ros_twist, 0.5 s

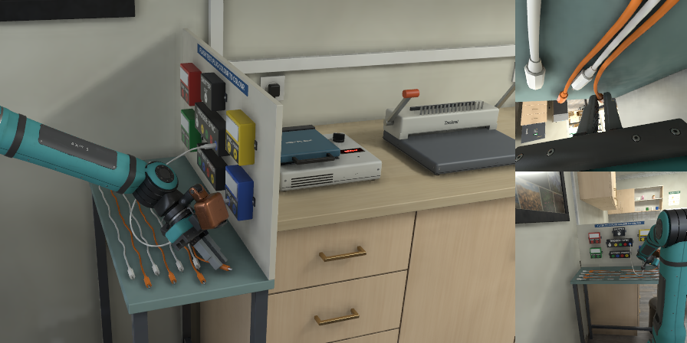R 507 -384 24, 14 -76 -64, 98 18 0, 10. Base. Camera -421 -1255 797, 71 58 -40, 65 -76 3

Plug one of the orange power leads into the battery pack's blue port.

twist: {linear: {x: -0.012, y: 0.064, z: 0.064}, angular: {x: 0.00, y: 0.00, z: 0.00}}
gripper: {position: 0.000}
cmd_vel: {linear: {x: 0.000, y: 0.000}, angular: {z: 0.000}}
